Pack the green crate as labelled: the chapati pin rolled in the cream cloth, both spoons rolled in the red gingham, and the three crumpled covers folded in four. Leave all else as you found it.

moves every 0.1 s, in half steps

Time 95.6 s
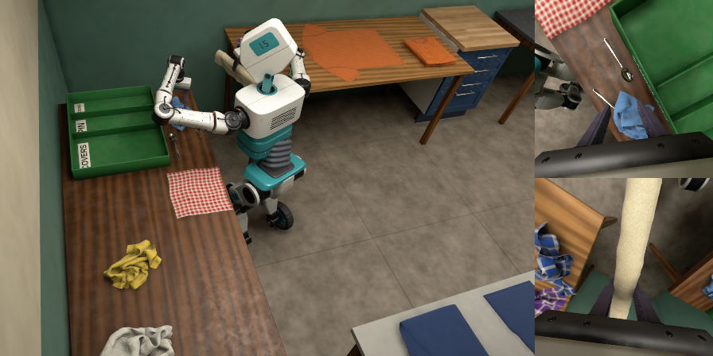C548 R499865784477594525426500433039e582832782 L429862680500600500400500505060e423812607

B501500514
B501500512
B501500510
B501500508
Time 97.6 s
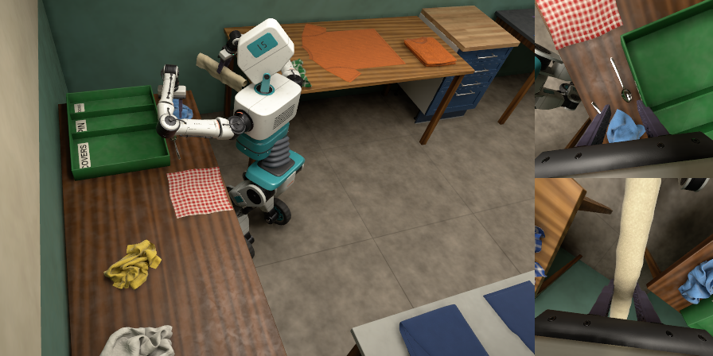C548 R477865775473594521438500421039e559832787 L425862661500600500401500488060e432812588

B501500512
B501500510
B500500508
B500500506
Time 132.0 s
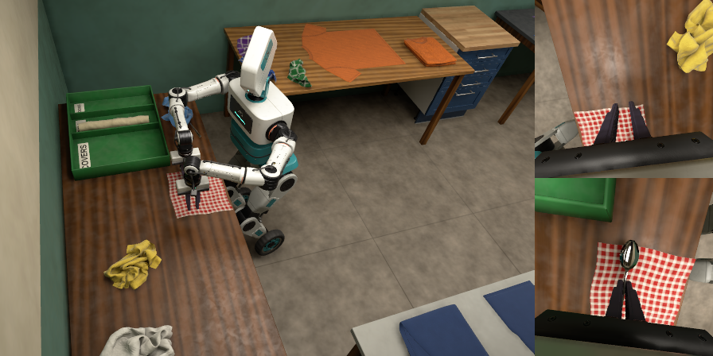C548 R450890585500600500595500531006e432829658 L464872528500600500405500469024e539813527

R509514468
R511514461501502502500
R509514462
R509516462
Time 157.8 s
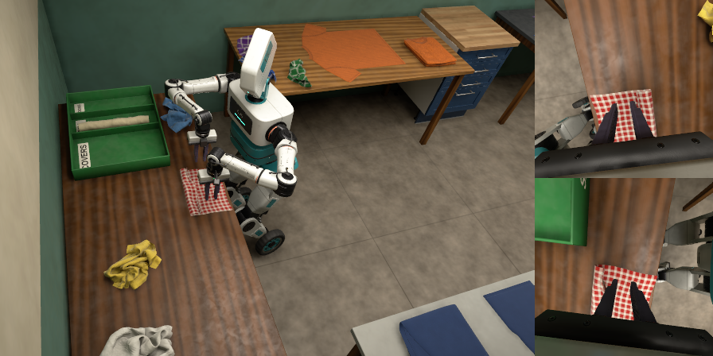C548 R465878608496600498595504530029e426823670 L483878550496600499405496470029e555816524

R516468505503500491500e502476501 L519468507
R505490503e502492499
L499502498501500498500
R500502500
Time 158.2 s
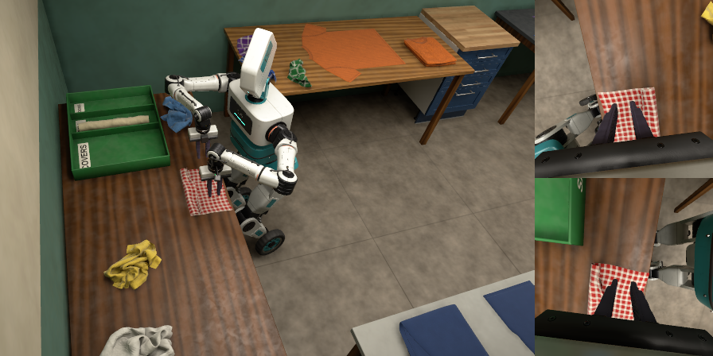C548 R467874608500600500595500530029e426820670 L485874551500600500405500470029e555814524

hold
hold
L500500500
R509512501 L509510501
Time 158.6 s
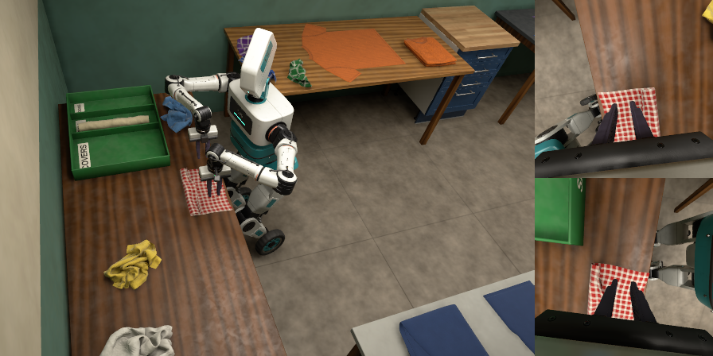C548 R467875608500600500595500530029e426820670 L485874551500600500405500470029e555814524

R523530506 L523530506
R534544508 L534544508
R536546510 L536548510
R536546510 L535546510
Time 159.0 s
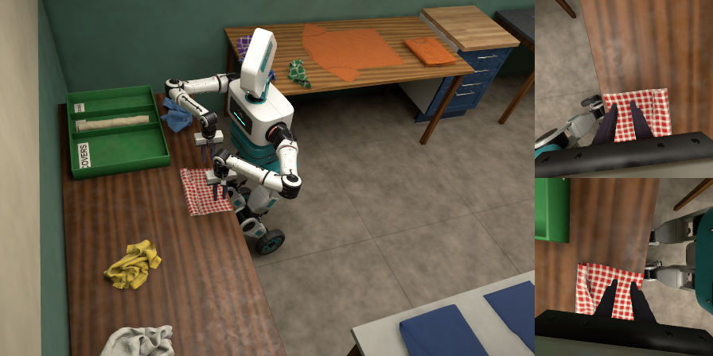C548 R474884610500600500595500530029e427824668 L492884552500600500405500470029e561818523

R534546508 L535546510
R534548508 L536546510
R536546510 L536548510
R528534508500500500500 L527536506
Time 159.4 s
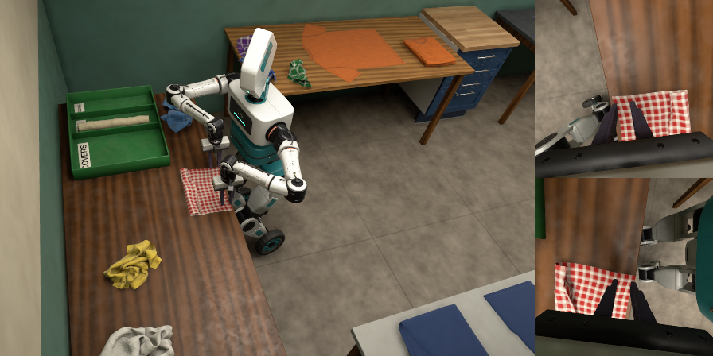C548 R482894612500600500595500530029e428830665 L500894555500600500405500470029e568823523

R511516503 L511516503
hold
hold
hold
R500510500 L500510500
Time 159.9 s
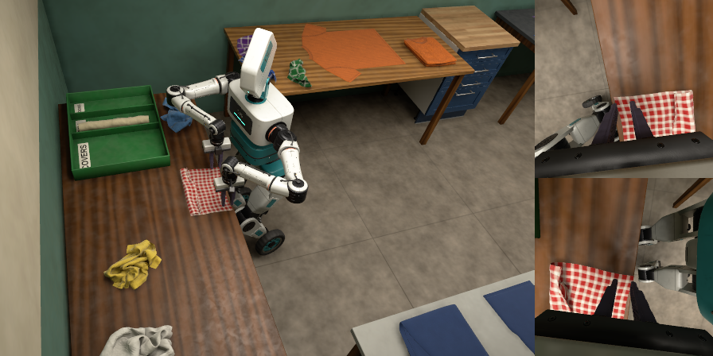C548 R483895612500600500595500530029e429831664 L501895555500600500405500470029e569824523

R500520500 L500522500
R500524500 L500526500
R500524500 L500524500
R500518500 L500518500
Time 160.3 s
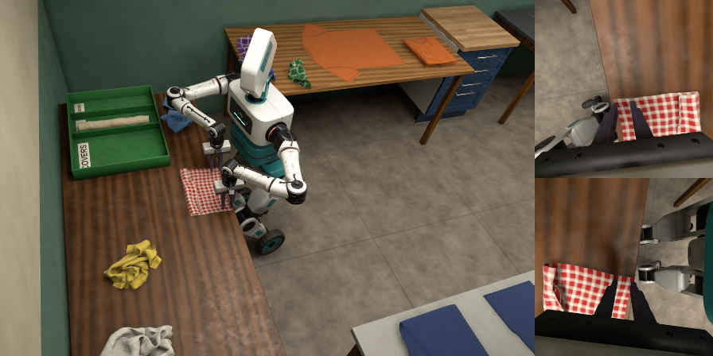C548 R483900612500600500595500530029e429834664 L501900555500600500405500470029e569826523

R500512500 L500512500
R500508500 L500510500
R500508500 L500508500
L500504500
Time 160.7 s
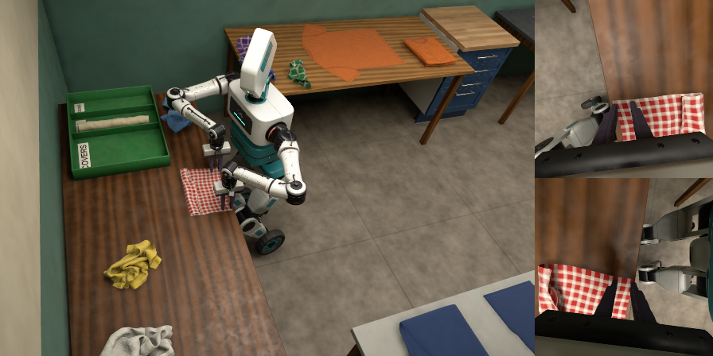C548 R483902612500600500595500530029e429835664 L501903555500600500405500470029e568827523

R500504500500500500497 L500502500500500500497
hold
hold
R500504500500500500508 L500502500500500500509
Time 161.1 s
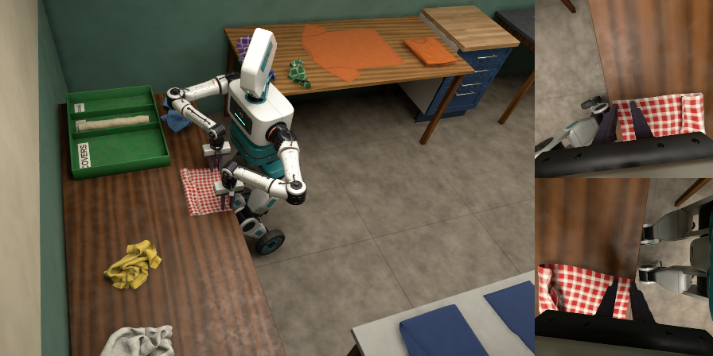C548 R483902612500600500595500530026e429835664 L501903555500600500405500470026e568827523

hold
hold
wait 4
R500504500500500500494 L500502500500500500493
R498504501
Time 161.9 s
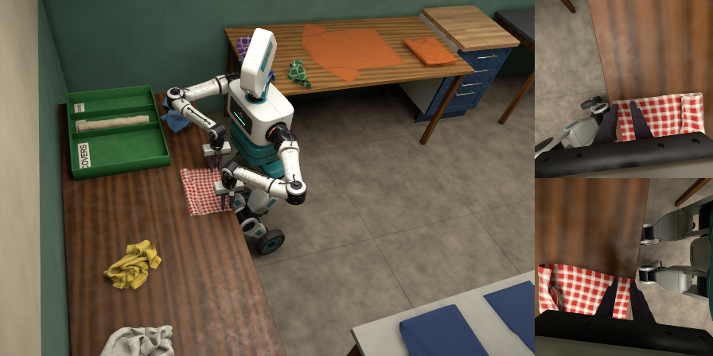C548 R483902612500600500595500530027e429835664 L501903555500600500405500470027e568827523

L498502499
L498502499500500500504
hold
hold
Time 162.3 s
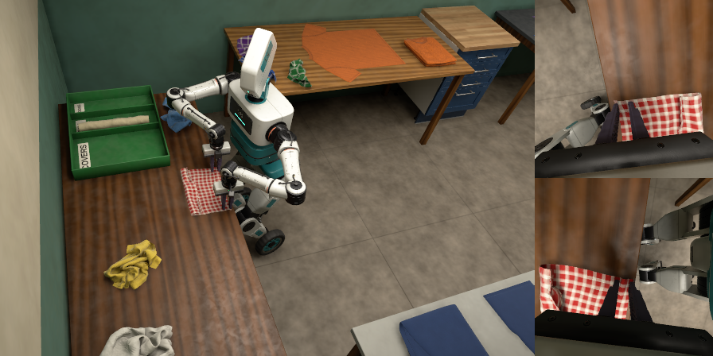C548 R483902612500600499595500530021e429835664 L501903555500600500405500470021e568827523

R498504499502500499494 L500502500500500500494
R496504499 L498502499
R493504498500500500495 L493502498500500500490
R491504499 L493502496
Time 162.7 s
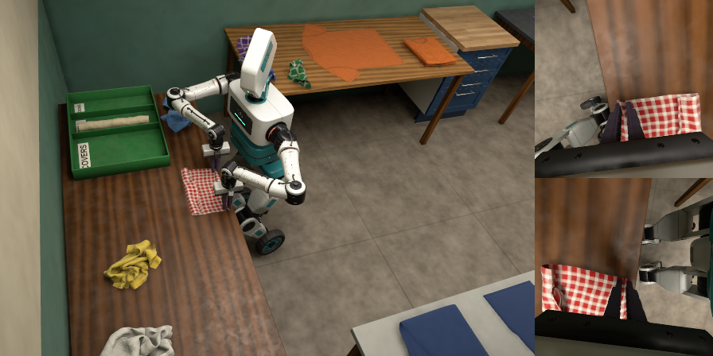C548 R482902612500600500595500530010e428835665 L500903555500600500405500470011e568827523

R491504499500500500497 L493502496500500500495
R493504498 L493502496
R493504498 L493504496500500500495
R491504499 L493504496e494492500
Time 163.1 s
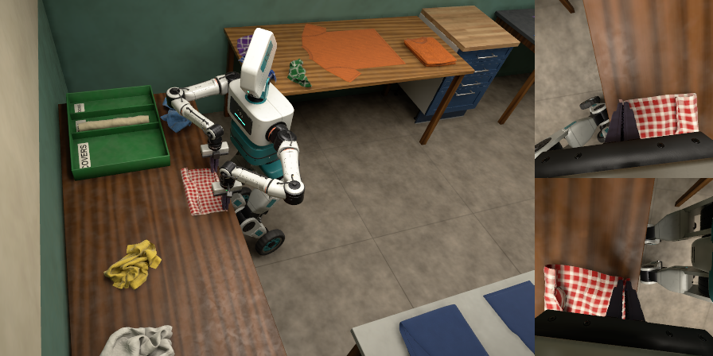C548 R481902611500600500595500530006e428835665 L499903554500600500405500470002e566827523

L495502497
hold
R496504501
hold
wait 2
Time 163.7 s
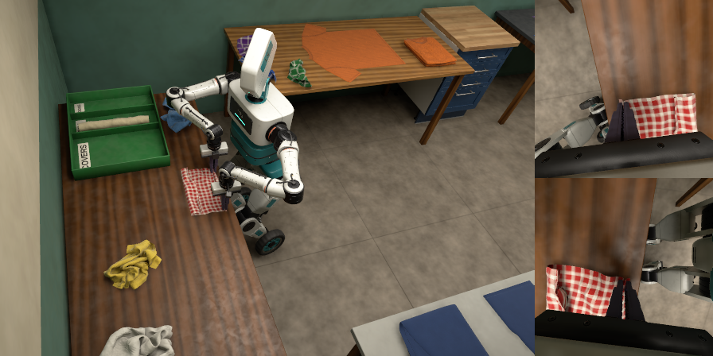C548 R480902611500600500595500530006e428835666 L498903554500600500405500470002e566825523

R494488500 L495486497
R489472499 L490468495
R486466496500500500495 L486464496
R484468495 L484468495
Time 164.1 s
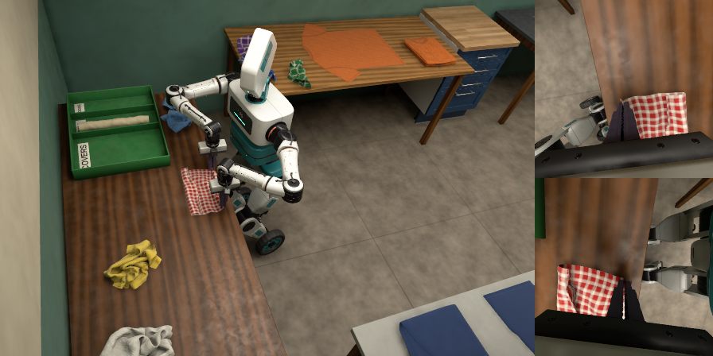C548 R477897611500600500595500530004e427832666 L496897553500600500405500470002e565824523

R484472495 L484472495
R486472494 L484472495
R484472495 L484472495
R482472495 L484472495
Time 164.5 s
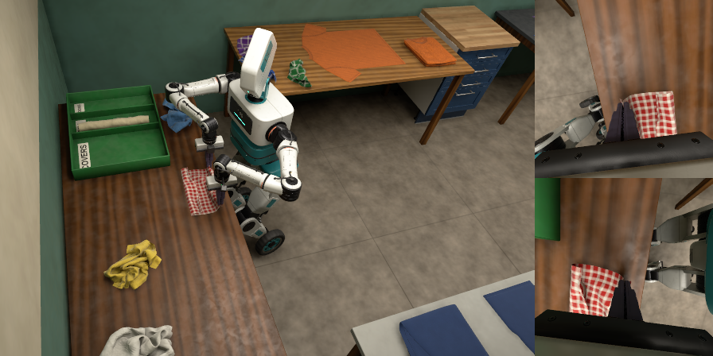C548 R474890610500600500595500530001e427829667 L492890552500600500405500470002e562822523

R479474494 L479474494
R477478492 L477478492
R475480493e498484507 L475480493
R477478492e497482509 L475478493
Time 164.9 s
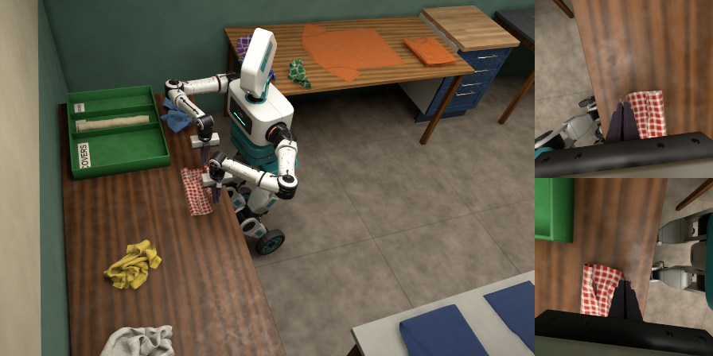C548 R469885608500600500595500530001e426826669 L487885550500600500405500470002e557820523

R476478491 L474478491
R474478491 L474478491
R472484492 L472484490
R470490490499500498500 L470490490499500498500e471484507
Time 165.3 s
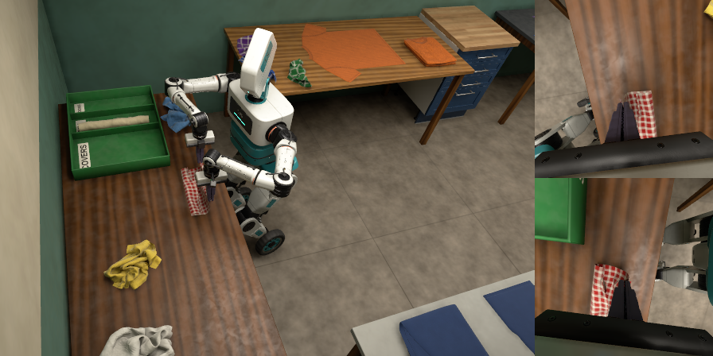C548 R463881606500600500595500530001e426823670 L481881548500600500405500470002e552818524

R467492489501500498500 L470492490
R467492489501500498500 L467490489501500498500
R469490488499500498500 L467492489501500498500
R468492491499500498500 L468494491
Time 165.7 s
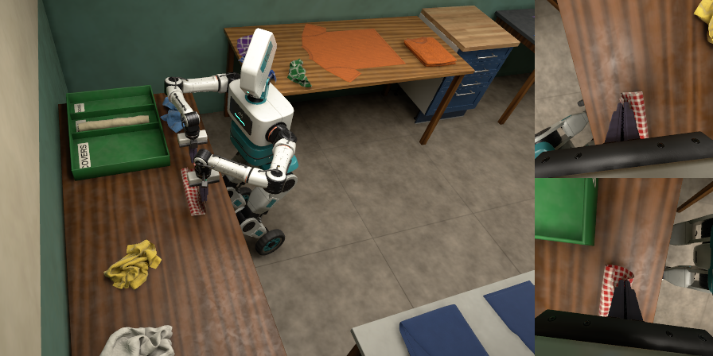C548 R456879604503600501595497530001e425824671 L473879546503600501405503470002e545815526

R468498491501500498500 L468498491499500498500
R467504489501500496500 L467502489501500496500
R467506489501500496500 L467504489501500496500
R468504491501502496500 L470504490501500496500
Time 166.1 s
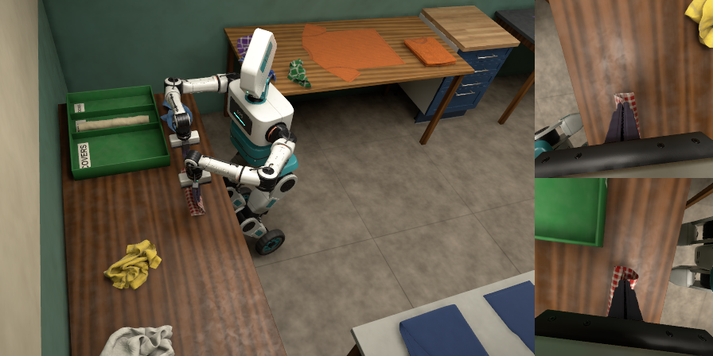C548 R448879602506600502595494530001e425825672 L466879544506600502405506470002e537815528

R470504490501500498500 L469504488501500498500
R469506488501500498500 L467506489501500498500
R472512490501500496500 L470512490501500496500
R472518492503500495500 L472518492501500496500
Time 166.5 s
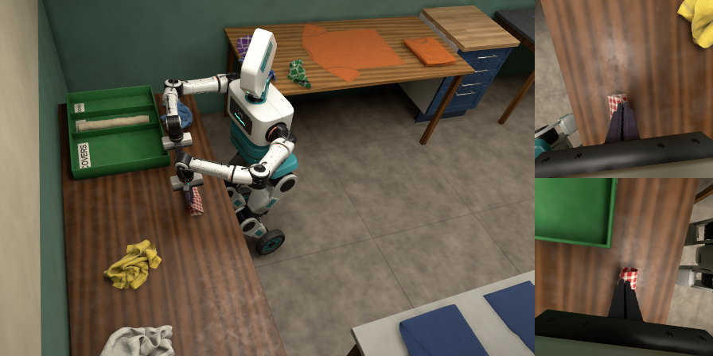C548 R442881599509600503595490530001e425826671 L459881542510599503405510470002e529816531

R472522492503500495500 L474522491501500496500
R474520491501500496500e501506498 L474522491501500496500
R474520491500500494500e502504493 L474520491501500496500
R474522491500500494500 L475522493500500494500
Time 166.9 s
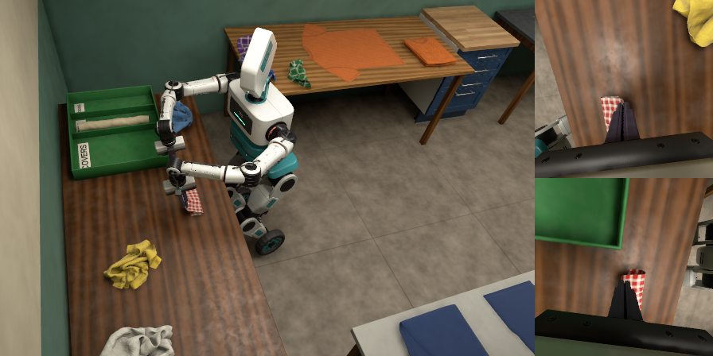C548 R436886597514599504594485530001e426828669 L454886540514599504406514470002e521819535

R475528493503500495500 L474528491502500493500
R477532492503500495500 L475532493503500495500
R477534492502500493500 L477532492501500496500
R477532492 L477532492501500496500
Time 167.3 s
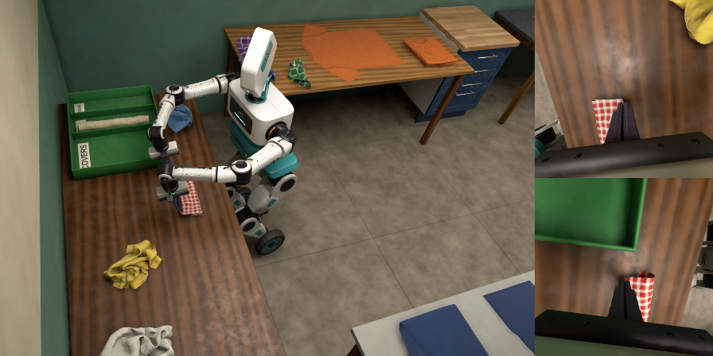C548 R430893596519598506593480530001e427832666 L448893538519598506406520471002e512823540

R479532494499500498500 L479532494
R484528495 L484530495
R491516497 L490518495
R498506499
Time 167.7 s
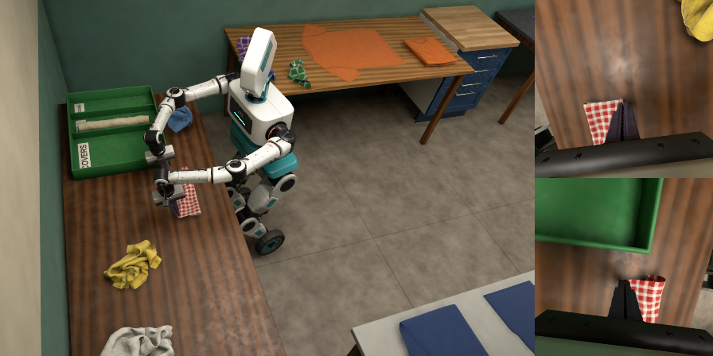C548 R427898595519598506593480530001e428835665 L445898537519598506407520471002e507827545

hold
L500498500499500498500
hold
hold
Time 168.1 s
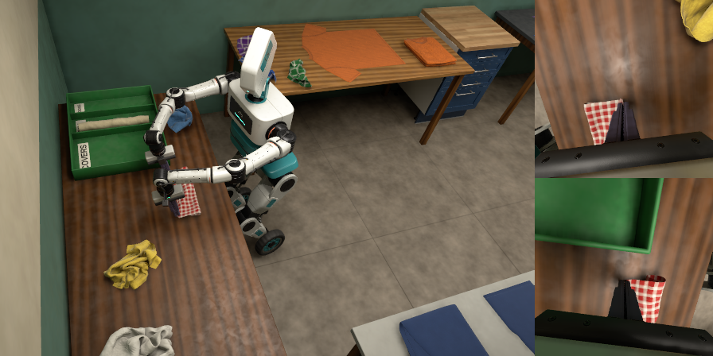C548 R427898595519598506593480530001e428835665 L445898537520598506407521471002e506827545

hold
hold
R496500499502500499512 L496502499500500500512
R493502498502500499517 L493502498500500500516
R491504497498500501500 L491502497501500502500
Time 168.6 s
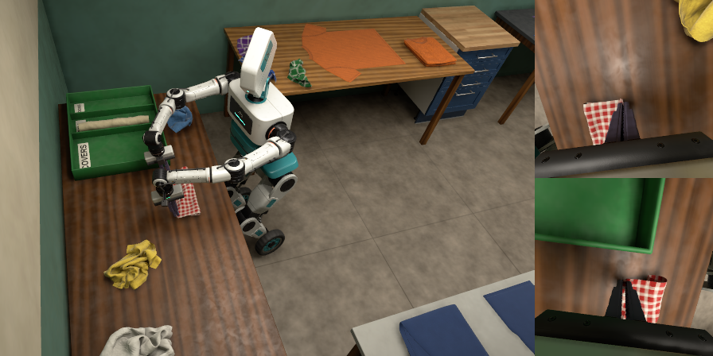C548 R426898594519598506593480530017e429835663 L444898537520598506407521471002e505827546

R491504497499500502514 L491502497499500504520
R491502497499500504500 L491502497499500504500
R489500497498500507500 L491502497499500504500
R484502496498502507500 L486502496497500505500
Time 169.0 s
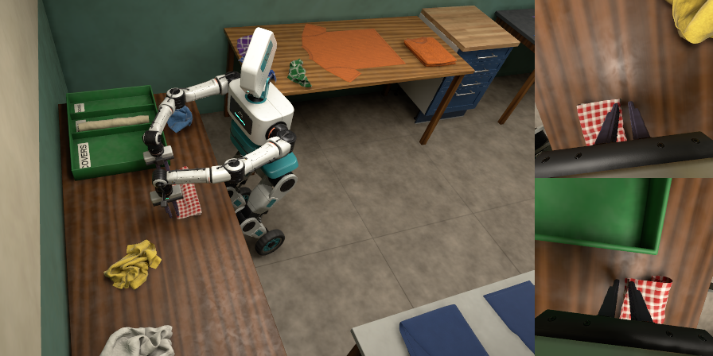C548 R424899594516599505594484530021e429834664 L442899536516599505406517471022e505828546

R484502495498500507504 L484502495496500507504
R483500493496500507500 L481502493497500509500
R484498495497500509500 L484498495497500509500
R487492498499500509500 L487492498499500509500
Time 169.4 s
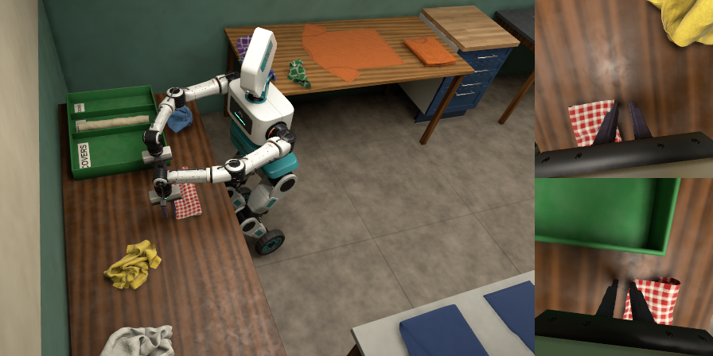C548 R420899593510599503595490530025e429834664 L438899535510599503405510470026e505827546

R491484497498500507500 L491484497498500507500
R493480498498500507500 L493480498498500507500
R498476499498500507513 L496476499498500507513e514476490
R511462503e496474514 L511462503e528472481
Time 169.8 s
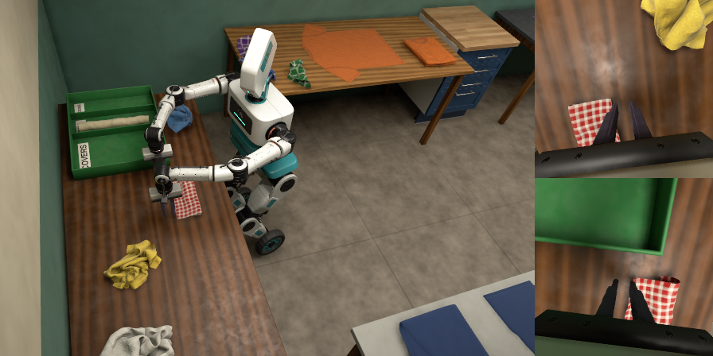C548 R419894592505600502595495530027e428831665 L437894535505600501405505470026e508824544

R526448509499500502524 L528446508499500504523e541470469
R533440511499500504500 L535440510499500504500e549466468
R537440512499500504510 L536440510499500504524e546464473
R535438510499500504500 L535438510
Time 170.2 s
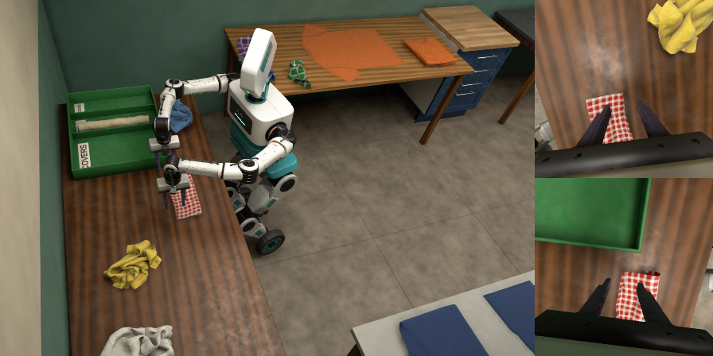C548 R427880595501600500595499530059e427824668 L445880537501600500405501470060e518817537

R533444511499500502500 L533444511499500502500
R521466506 L519468507
L507492502
hold
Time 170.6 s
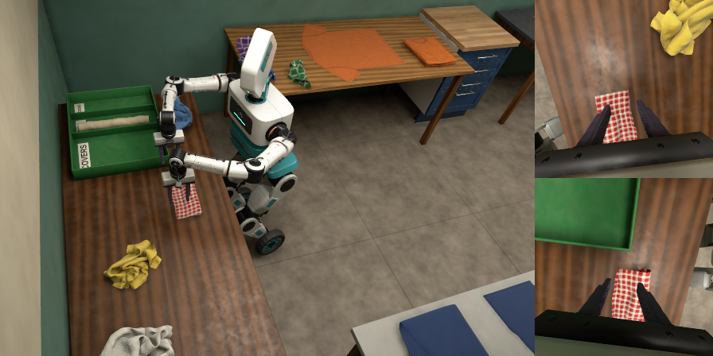C548 R430874596500600500595500530059e426821670 L448874538500600500405500470060e523813535

hold
R523516485491500499503 L518492490500500500497
R544530468482500495505 L537486478500500500495
R551534461479502494500e494522508 L546486471
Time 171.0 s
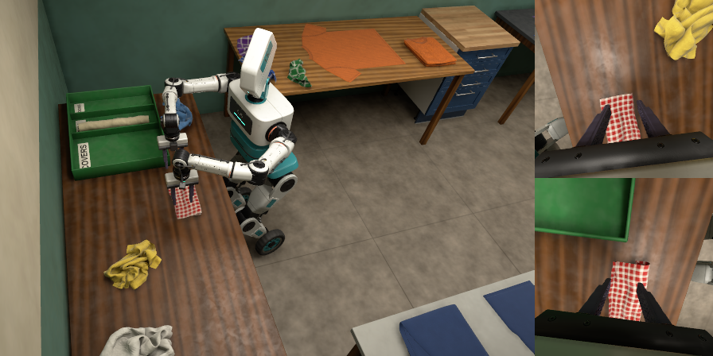C548 R437878591502600491595500530064e426824670 L454872535500600500405499470056e527813533

R551534461479502492508e494526508 L544486474
R551532461479502492500e495532506 L542486475502500499497
R551532461477502492500 L544486474500500500495
R552534463477500494500 L546486473
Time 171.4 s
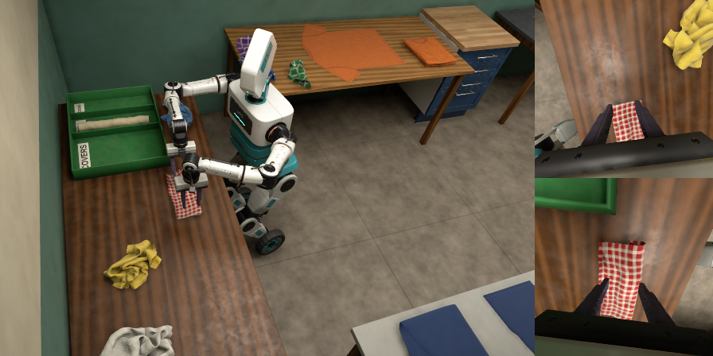C548 R448886582507596474596500528067e425830672 L464869529499600500405499470050e537813529

R548528466479500494500 L540486475e539492490
R529518479488500495500 L523492487
R508506493495500497503 L507498496
hold
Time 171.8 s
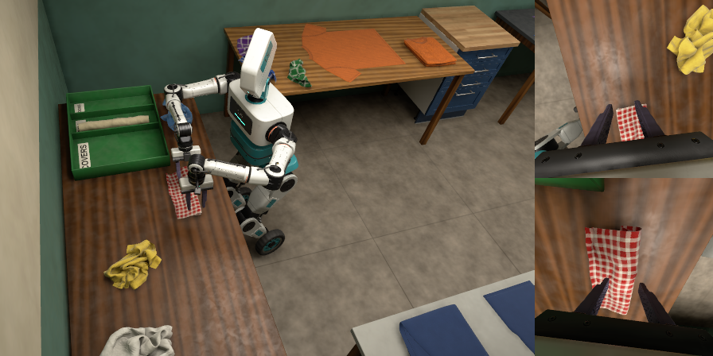C548 R453889579510594467596500528067e425835672 L468868526499600500405499470050e543812527

hold
hold
hold
hold
hold
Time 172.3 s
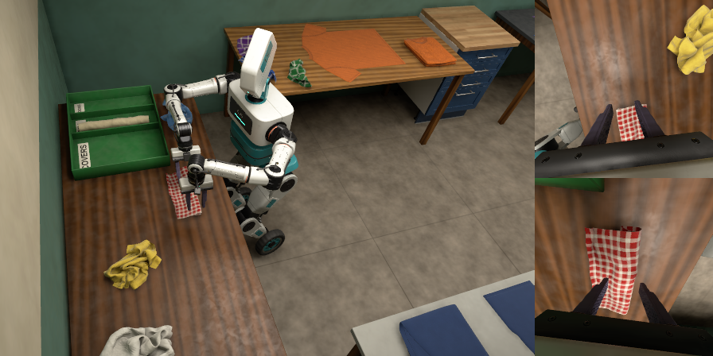C548 R453889579510594467596500528070e425835672 L468868526500600500405500470050e542812527

R501512496
R501524491
R501528491
R503526491
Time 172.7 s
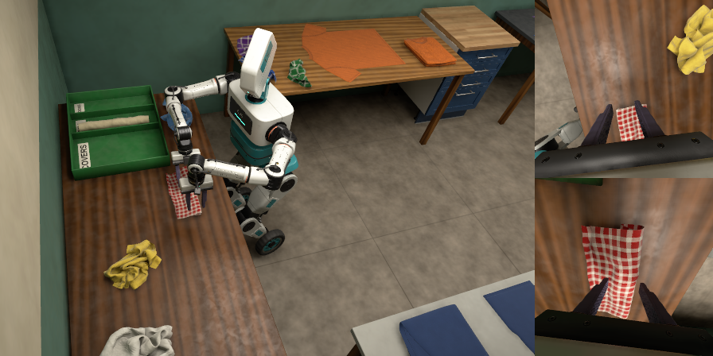C548 R453894577510594467596500528070e425837671 L468868526500600500405500470050e542812527

R503526491
R503526491
R504526493
R502524493
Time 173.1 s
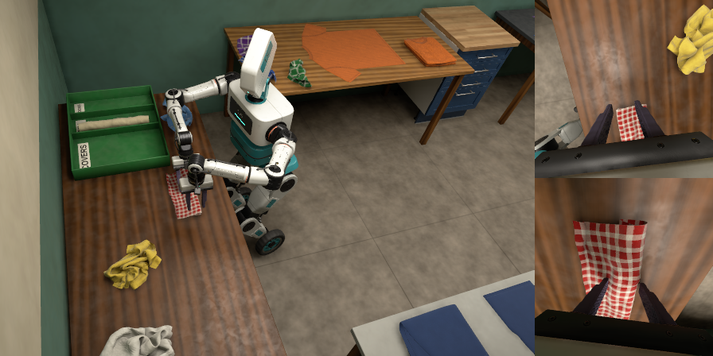C548 R454900575510594467596500528070e426840670 L468868526500600500405500470050e542812527

R501514496
hold
hold
R500500500500500500489
hold
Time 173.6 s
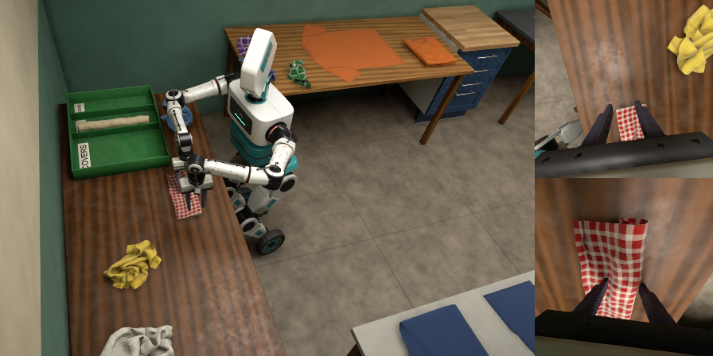C548 R454901575510594467596500528070e427841669 L468868526500600500405500470050e542812527

hold
hold
hold
hold
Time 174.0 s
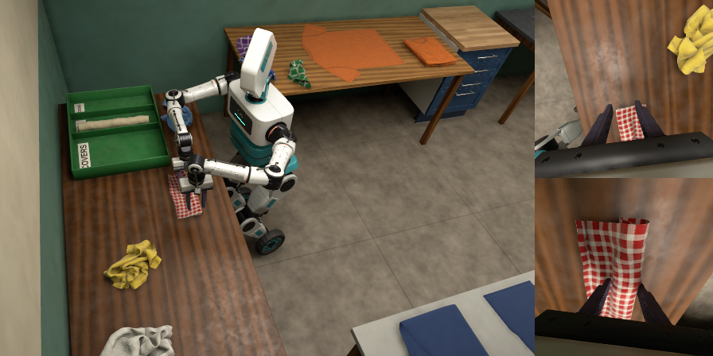C548 R454901575510594467596500528059e427841669 L468868526500600500405500470050e542812527

R500500500500500500490
hold
hold
hold
R500500500500500500490
